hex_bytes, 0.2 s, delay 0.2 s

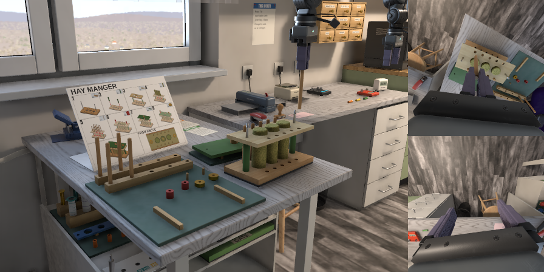R 874 211 1799, 0 100 0, -70 0 -71, 94. L 316 154 1232, 0 100 0, -59 0 -81, 11. Base. Camera 1253, 0 30 95, 100 0 0

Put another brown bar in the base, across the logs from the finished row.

8008008008008008000007FE7F28ED800800800FFF800800800
